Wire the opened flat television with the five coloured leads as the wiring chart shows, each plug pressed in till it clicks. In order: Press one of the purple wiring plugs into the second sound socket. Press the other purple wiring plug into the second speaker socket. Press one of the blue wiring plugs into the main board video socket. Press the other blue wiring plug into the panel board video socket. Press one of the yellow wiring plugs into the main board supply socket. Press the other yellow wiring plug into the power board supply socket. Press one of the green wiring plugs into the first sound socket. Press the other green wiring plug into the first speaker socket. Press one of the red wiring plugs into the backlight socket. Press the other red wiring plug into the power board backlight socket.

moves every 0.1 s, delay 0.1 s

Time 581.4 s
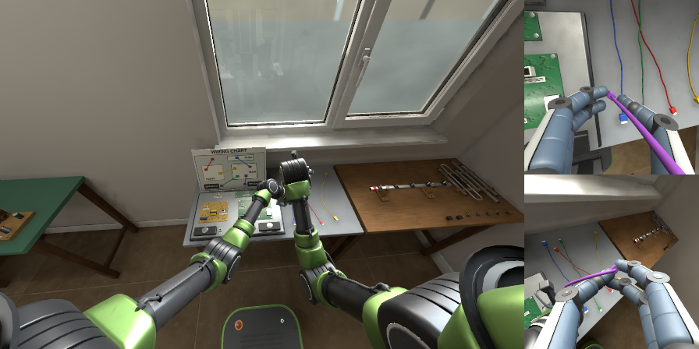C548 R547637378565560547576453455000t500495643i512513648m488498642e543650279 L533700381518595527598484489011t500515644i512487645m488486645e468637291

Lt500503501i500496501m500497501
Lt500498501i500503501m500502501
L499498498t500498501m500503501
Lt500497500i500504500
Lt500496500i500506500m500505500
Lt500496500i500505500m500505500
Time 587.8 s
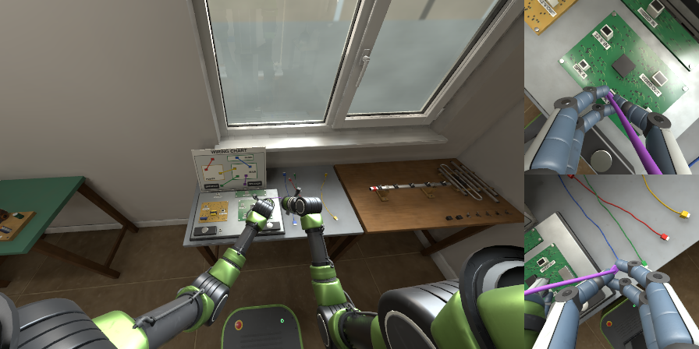C548 R537686364520592535590498456000t500495643i512513648m488498642e553656254 L494709372467591525568504573000t500506642i512489648m488503641e459650269

L499500503
L497500502
L496501501
L496501499
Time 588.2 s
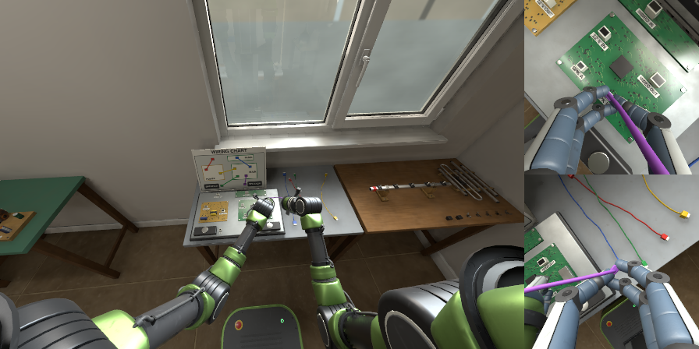C548 R537686364520592535590498456000t500495643i512513648m488498642e553656254 L494709373467591525568504573000t500506642i512489648m488503641e460650270

L496501497
L498502496
L499502495
L501502496500500501500
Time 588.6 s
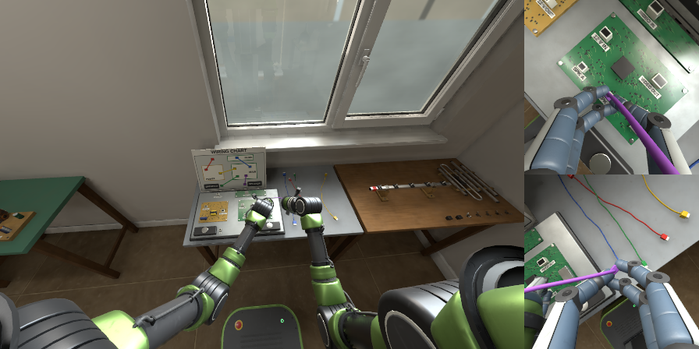C548 R536686364520592535590498456000t500495643i512513648m488498642e553656254 L493709373467591525568504573000t500506642i512488648m488503641e459650269

L502502497
L501502499
L501502500
L500503500
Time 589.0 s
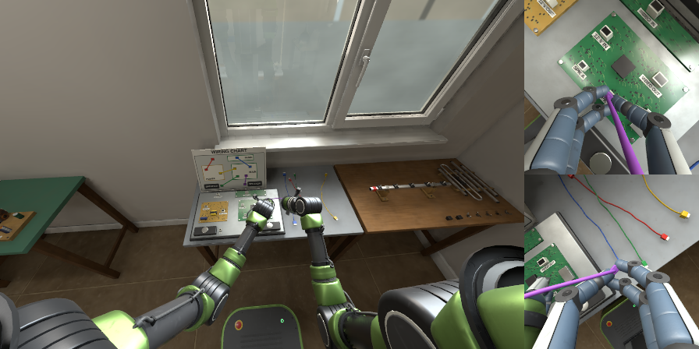C548 R537686364520592535590498456000t500495643i512513648m488498642e553656254 L494709373467591526568505573000t500506642i512488648m488503641e460650270

hold
L499502499
hold
L499502498
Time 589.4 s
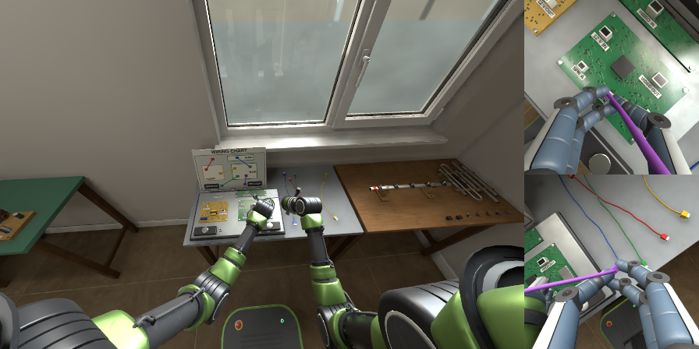C548 R537686364520592535590498456000t500495643i512513648m488498642e553656254 L494709373466591526568505573000t500505642i512488648m488503641e460650270

hold
hold
L500504498
L500505498
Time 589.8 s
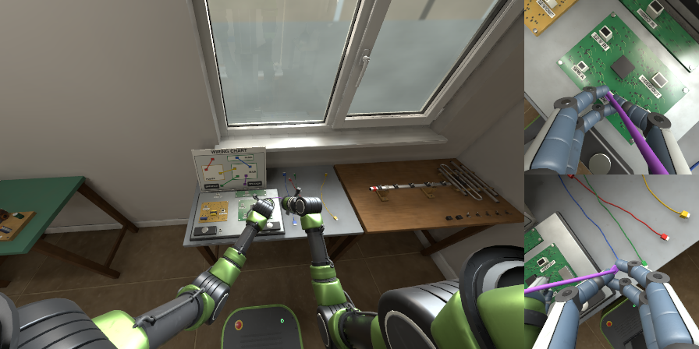C548 R537686364520592535590498456000t500495643i512513648m488498642e553656254 L494709373467591526568505573000t500505642i512488648m488503641e460650270

L500507498t500478487i500530484
L500508497
L500509497
L500510497
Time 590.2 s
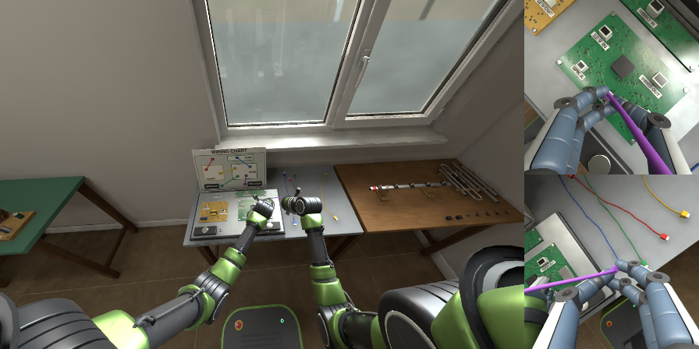C548 R537686364520592535590498456000t500495643i512513649m488498642e553656254 L494710373466591526568505573000t500505642i512488648m488503641e460650270

L500511497
L500511496
hold
L499508497
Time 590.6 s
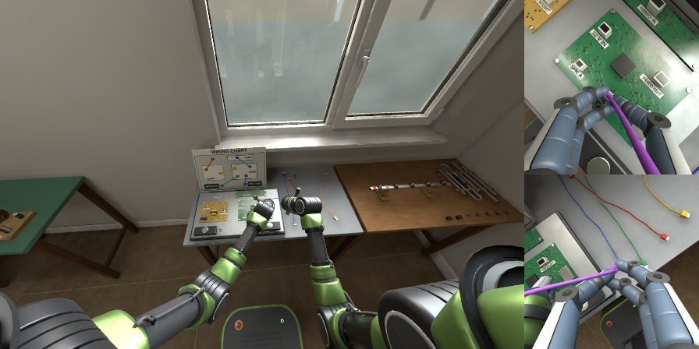C548 R537686364520592535590498456000t500495643i512513648m488498642e553656254 L494711373466590526568505573000t500505641i512488648m488503641e460650270

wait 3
L499504497t500489494i500516493m500506497
L499501497t500501500i500501500m500501500
L499499497t500501500i500499500m500499500
L499497497t500502500i500498500m500498500
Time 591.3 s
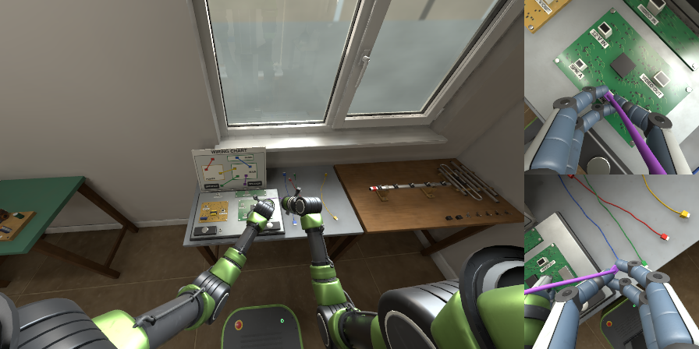C548 R537686364520592535590498456000t500495643i512513648m488498642e553656254 L494711373466591526568505573000t500508642i512487648m488502642e460650270

Lt500502500i500497500m500496500
Lt500508501i500492499m500487502
Lt500509502i500492498m500484504
Lt500508503i500496499m500485504
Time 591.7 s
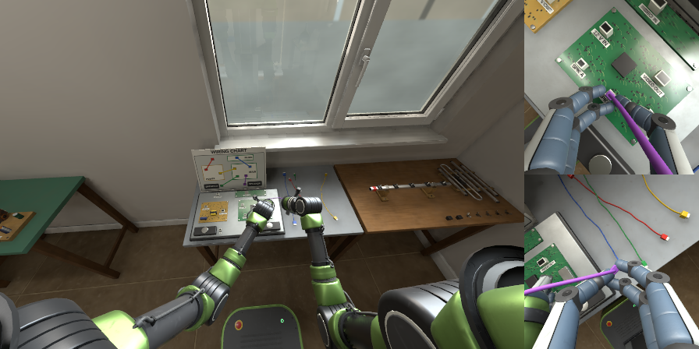C548 R537686364520592535590498456000t500495643i512513648m488498642e553656254 L494710372467591525568505573012t500515643i512480647m488491643e460650269

L500499500t500506502m500490503
Li500501500
Lm500497501
hold
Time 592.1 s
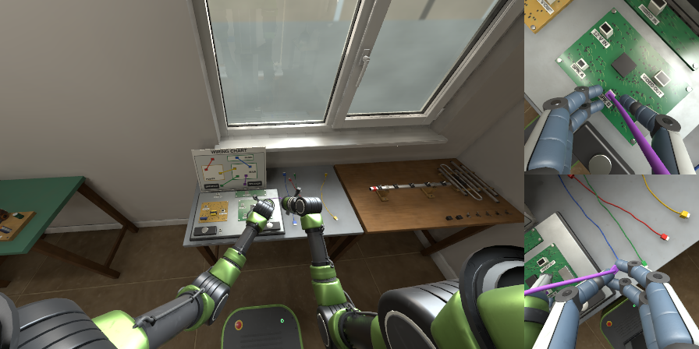C548 R537686364520592535590498456000t500495643i512513648m488498642e553656254 L494710372467591525568505573023t500520645i512479647m488482646e460650269

L499497498
L498488493m500499500
L497478486
L495465473
L491458461
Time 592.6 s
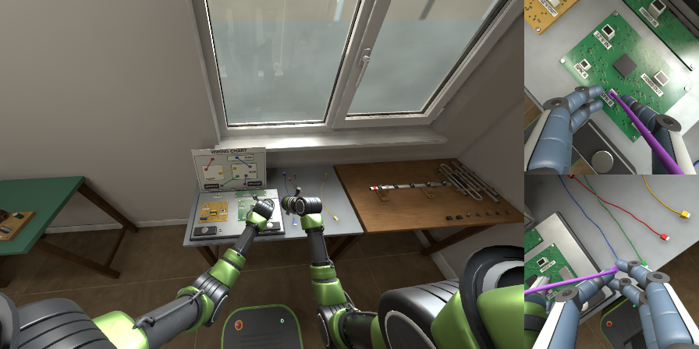C548 R537686364520592535590498456000t500495643i512513648m488498642e553656254 L494708371467591525568505573023t500520645i512480647m488481647e459651268

L479458454499501500500
R498500498 L465464453498503499500
R489503494499501499500 L450471458496507499500
R477507488498503499500 L440476465496512498500
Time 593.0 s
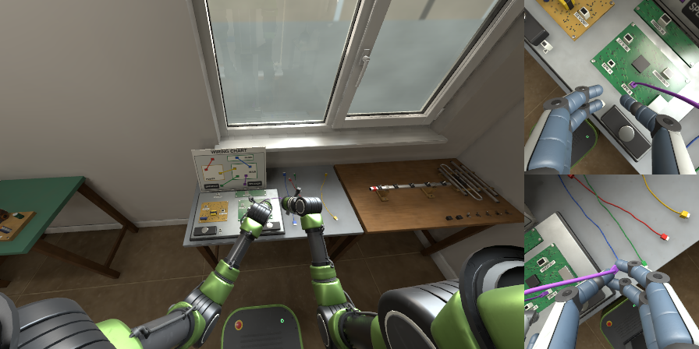C548 R536686364520592535590498456000t500495643i512513648m488498642e553656254 L487694357468591525570505572023t500520645i512480647m488480647e451655253

R461511480498505499500 L435480472498517497500
R448513474499506499500 L434482478501520495500
R439512471500507500500 L439482483505521494500
R435511470501508500500 L445481488509521493500
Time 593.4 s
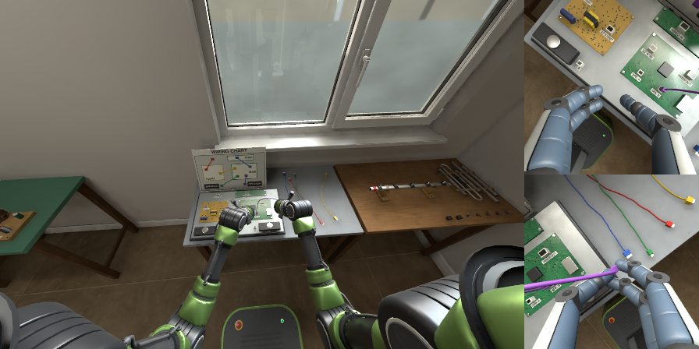C548 R525690358522592532587496451000t500495643i512513649m488498642e553656251 L468688349476593528581503558023t500520645i512480647m488480647e444656240

R434512471502508501500 L451480493513519492500
R434514473502508502500 L456479496517517493500
R437518479502508502500 L461478499519513493500
R442522484501507501500 L466478499519510495500
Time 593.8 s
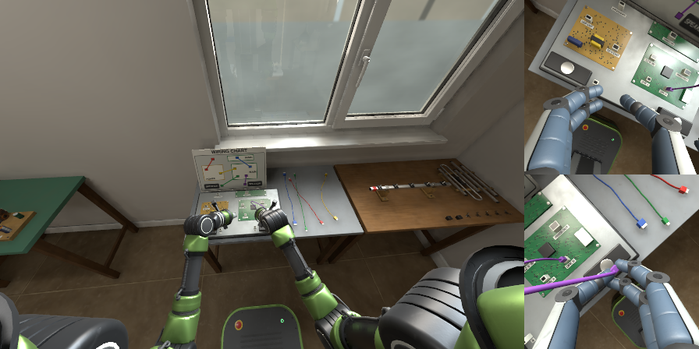C548 R505694350525592531583497444000t500495643i512513649m488498642e551656252 L453682347492589544591489540023t500520645i512480647m488480647e444656231

R452521489500506501500 L473480500517507496500
R462518493500504500500 L479483500514504497500
R476512496 L487489500510502498500
R487506497
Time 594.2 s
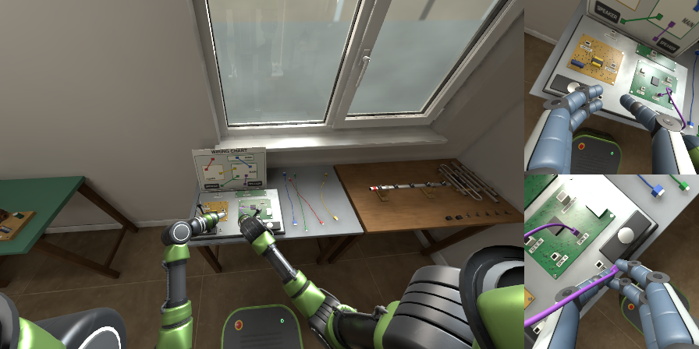C548 R490700347527592530579497439000t500496643i512513649m488498642e547656256 L445676348500580559593478530023t500520645i512480647m488480647e447656227

L498497499
R499500499500500501500
L500499499
hold
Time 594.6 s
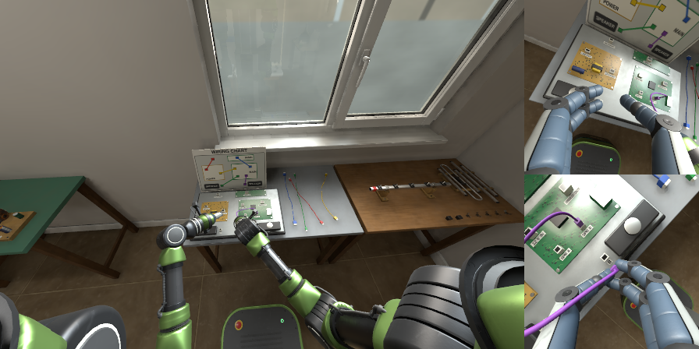C548 R488701346527592530579497438000t500496643i512513649m488498642e546656256 L443675348501578562593477528023t500520645i512480647m488480647e447655226

hold
R501503504
R501506509
R502509514500500499500
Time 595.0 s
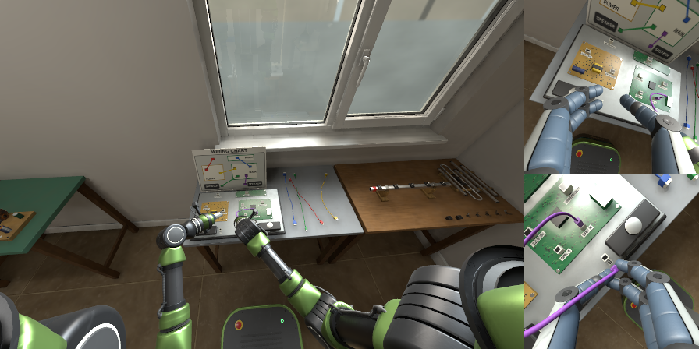C548 R488702347526592530579497438000t500496643i512513649m488498642e546656256 L443675348500578562593477529023t500520645i512480647m488480647e447655226

R502511516
R501511514
R501511511
R501509506
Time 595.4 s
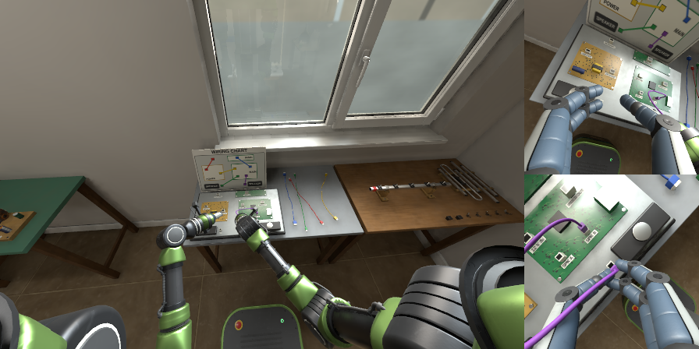C548 R488706352527591530578497438000t500496643i512513649m488498642e544655260 L443675348500578562593477529023t500520645i512480647m488480647e447655226

R503506503
R502504502
R501502502
R499501501
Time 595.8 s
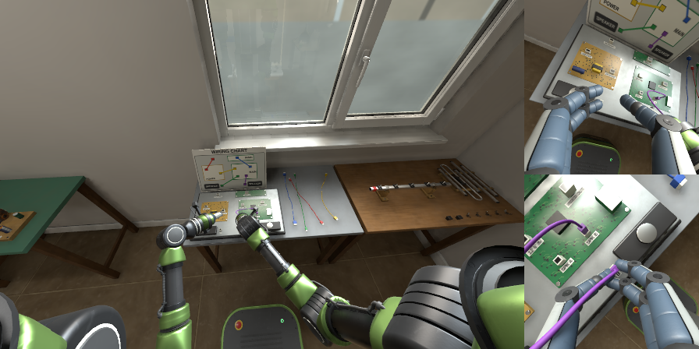C548 R488708353527591530579497438000t500496643i512513649m488498642e543655260 L443675348500578562593477529023t500520645i512480647m488480647e447655226

R497501500
R497501498
R497501497
R499500496
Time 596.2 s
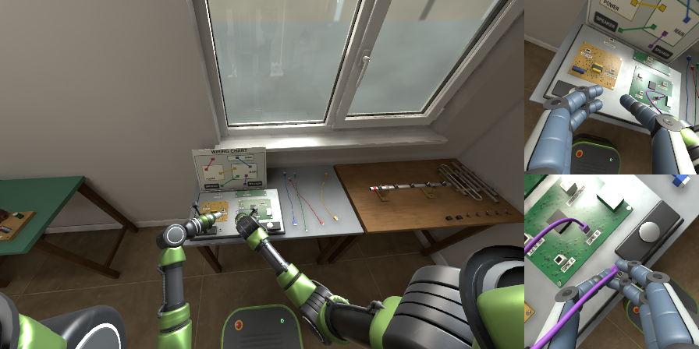C548 R488708353527591530579497438000t500496643i512513649m488498642e543655260 L443675348500578562593477529023t500520645i512480647m488480647e447655226

R501500495
R503501496
R505501497
R505501500
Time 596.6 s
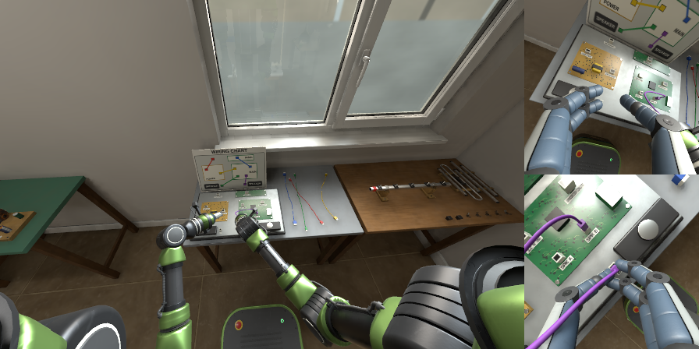C548 R488708352527591530579497438000t500496643i512513649m488498642e543655260 L443675348500578562593477529023t500520645i512480647m488480647e447655226

R504501502
R502501503
R500501503
R498502502
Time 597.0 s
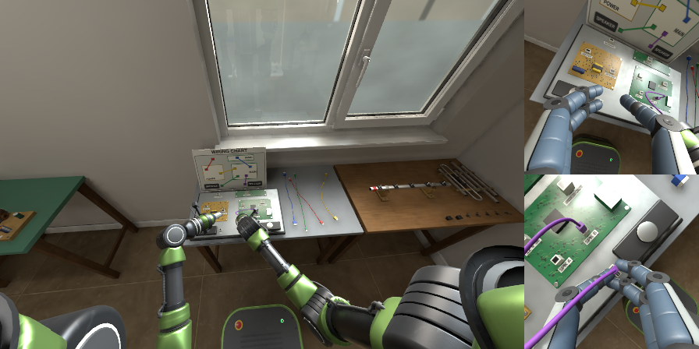C548 R489709353527591530579497438000t500496643i512513649m488498642e544655260 L443675348500578562593477529023t500520645i512480647m488480647e447655227

R498502501
R497502499
R497502497
R498502496
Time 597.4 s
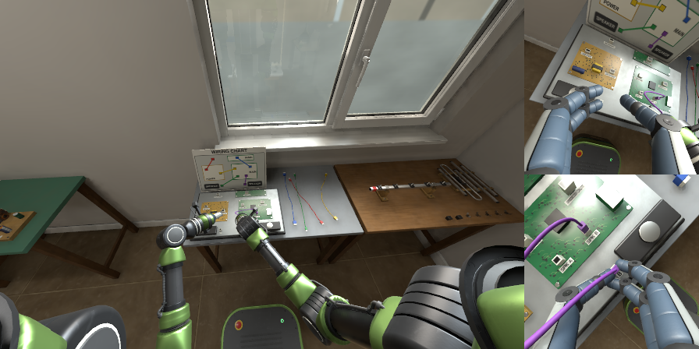C548 R488709354528591530578496438000t500496643i512514649m488498642e543655261 L443675348500578562593477529023t500520645i512480647m488480647e447655227

R500502496
R501502497
R502503498
R502503499
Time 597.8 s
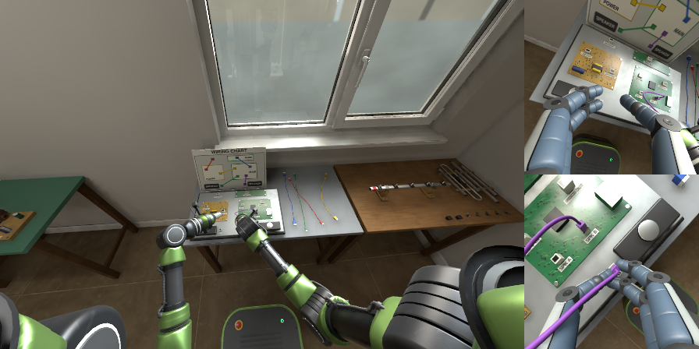C548 R488709353528591530579497438000t500497643i512514649m488498642e543655260 L443675348500578562593477529023t500520645i512480647m488480647e447656227

R501503500
hold
hold
R500503499
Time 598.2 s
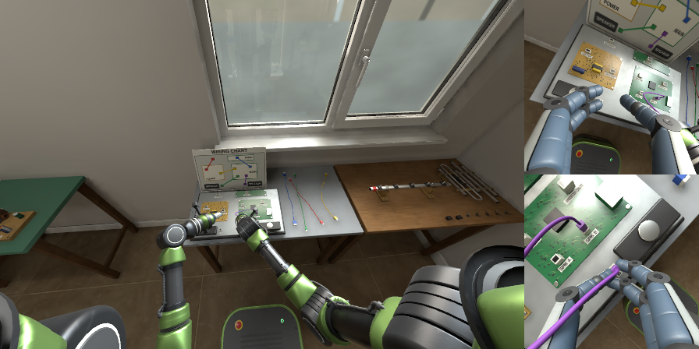C548 R488709353528591530579497438000t500497643i512514649m488498642e543655260 L443675348500578562593477529023t500520645i512480647m488480647e447656227

hold
hold
R500504499
R500506499
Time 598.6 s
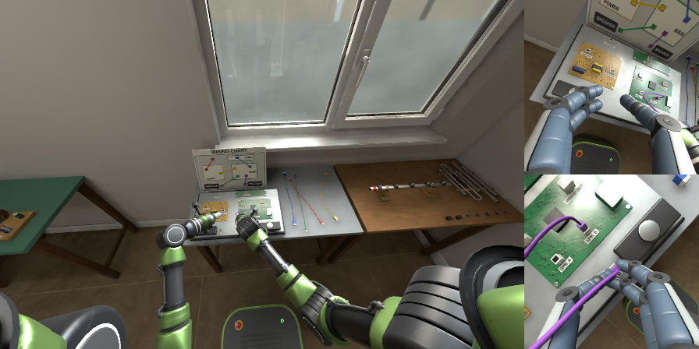C548 R488709353528591530579497438000t500497643i512514649m488498642e543655261 L443675348500578562593477529023t500520645i512480647m488480647e447656227

R500507499
R499508499
R499508498
R500509498
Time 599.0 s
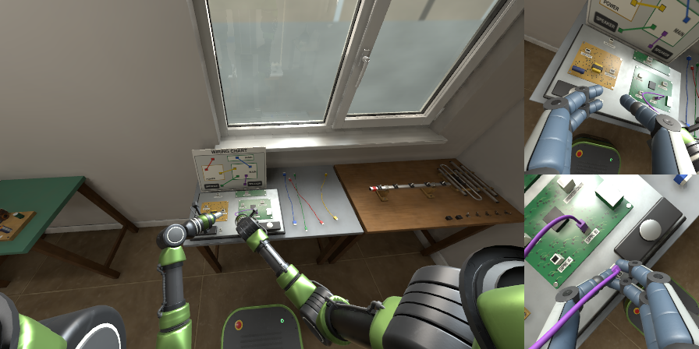C548 R488710354528591530579497438000t500497642i512514649m488498642e543655261 L443675348500578562593477529023t500520645i512480647m488480647e447656227

R500509498
R500510498
hold
Rt500522485
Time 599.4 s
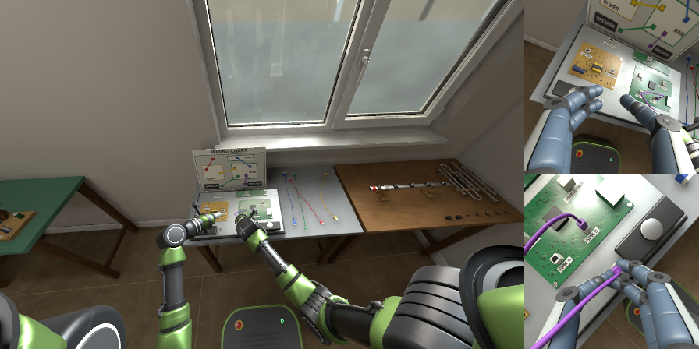C548 R487711354528591531579497438000t500498641i512515649m488499642e543655261 L443675348500578562593477529023t500520645i512480647m488480647e447656227

hold
hold
hold
R501504497
R501501498
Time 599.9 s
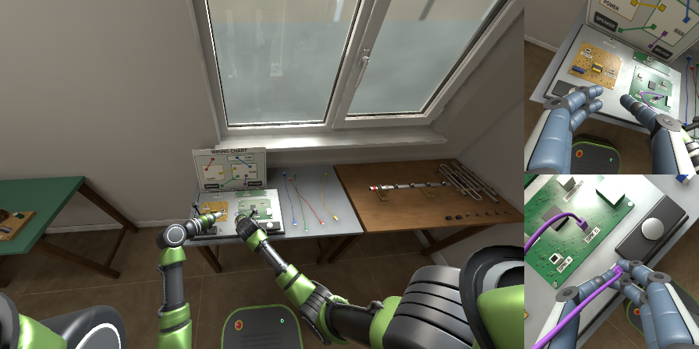C548 R487711354528591531579497438000t500499640i512515649m488499642e543655261 L443675348500578562593477529023t500520645i512480647m488480647e447656227

R501498498
R501495498
R501492498
R500489498
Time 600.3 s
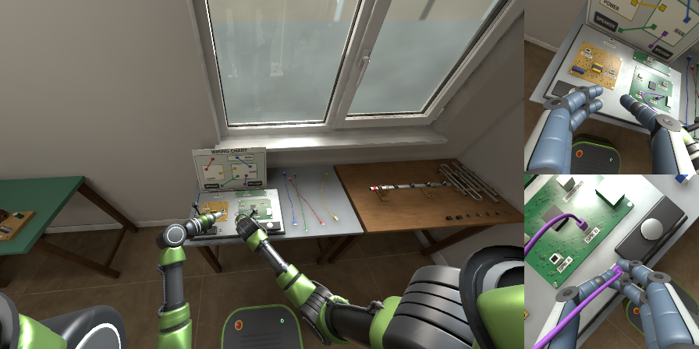C548 R488710353528591530579496438000t500499641i512515649m488498642e543655260 L443675348500578562593477529023t500520645i512480647m488480647e447655226

hold
hold
hold
hold
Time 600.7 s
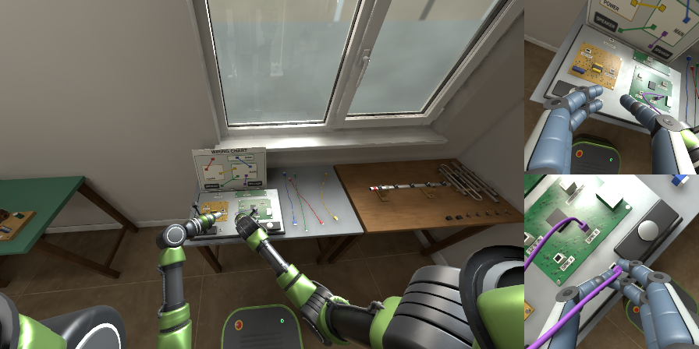C548 R488708353527591530579497438000t500499641i512515649m488498642e543655260 L443675348500578562593477529023t500520645i512480647m488480647e447656227

hold
hold
R501499499
hold
R502499499
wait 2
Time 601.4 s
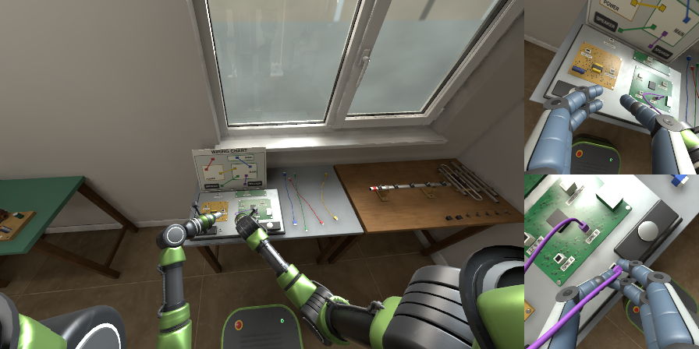C548 R488708353527591530579497438000t500499641i512515649m488498642e543655260 L443675348500578562593477529023t500520645i512480647m488480647e447655226

hold
hold
R500500499500499498500
R500500499500497496500
R499500499500496494500
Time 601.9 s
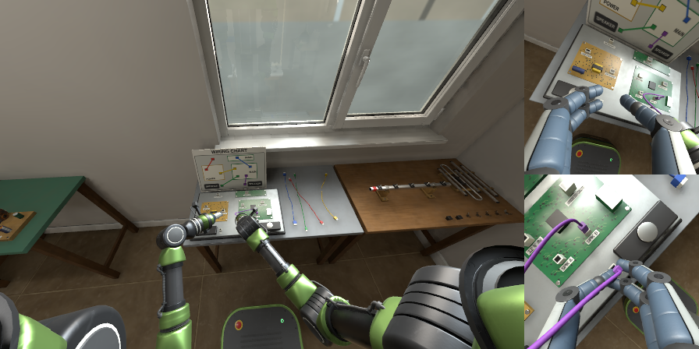C548 R488708353528591530579496439000t500499641i512515649m488498642e543655260 L443675348500578562593477529023t500520645i512480647m488480647e447655226

R499500499500495494500
R499500499500495494500
R500500499500495494500
R500500499500495494500
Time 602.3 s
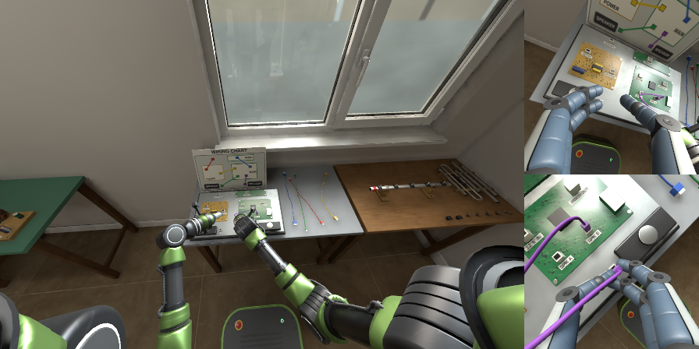C548 R488708353533589532582490443000t500499641i512515649m488498642e542655261 L443675348500578562593477529023t500520645i512480647m488480647e447655226

R500501499500495493500
R500501499500495493500
R500501499500495493500
R500500499500495494500
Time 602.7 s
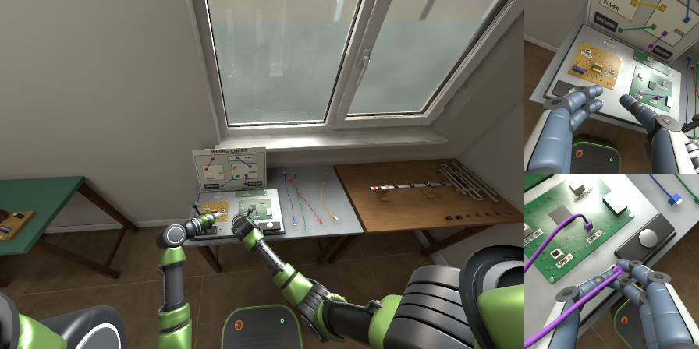C548 R488708353537587533583485447000t500499641i512515649m488498642e541654262 L443675348500578562593477529023t500520645i512480647m488480647e447655226

R500500499500495494500
hold
R501501499
R502502500
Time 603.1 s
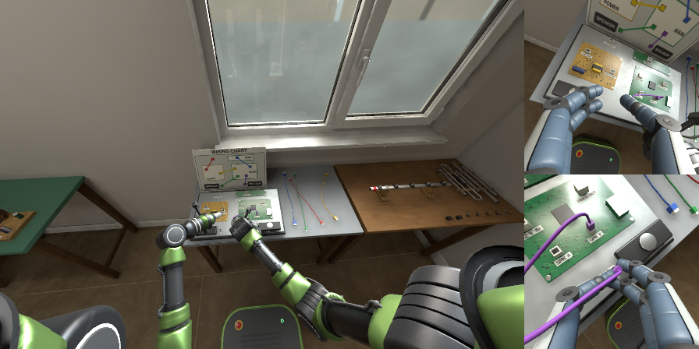C548 R488708353540584535585480451000t500499641i512515649m488498642e540654262 L443675348500578562593477529023t500520645i512480647m488480647e447655226

R501502501
R499502501
R497501501
R497501499
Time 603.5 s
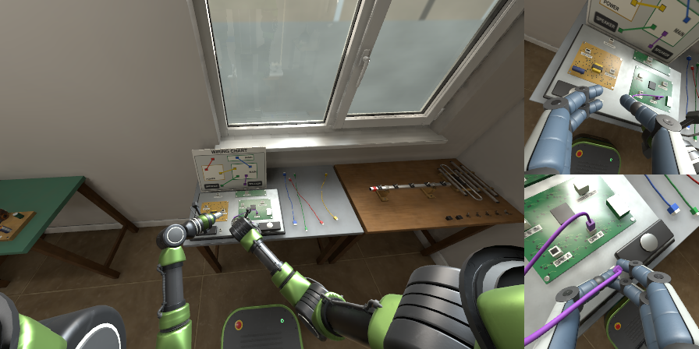C548 R488709353541584535585479451000t500499641i512515649m488498642e540654263 L443675348500578562593477529023t500520645i512480647m488480647e447655226

R497501497
R499501495
R501500495
R504500496
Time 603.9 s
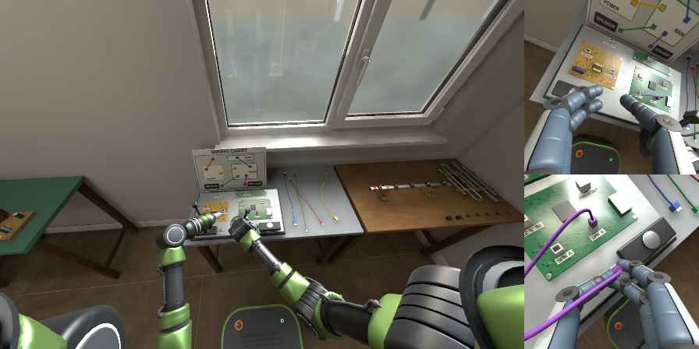C548 R487710353541584535585479451000t500499641i512515649m488498642e539654263 L443675348500578562593477529023t500520645i512480647m488480647e447655226

R505500498
R505501500
R504501502
R502501503
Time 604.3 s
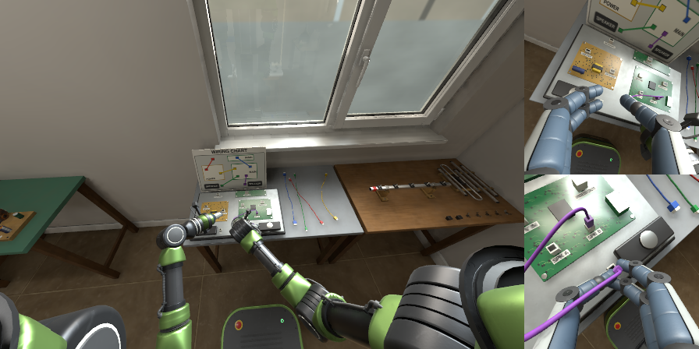C548 R488710352541584535585479451000t500499641i512515649m488498642e540654262 L443675348500578562593477529023t500520645i512480647m488480647e447655226

R500501503
R498501502
R497501501
R497501499
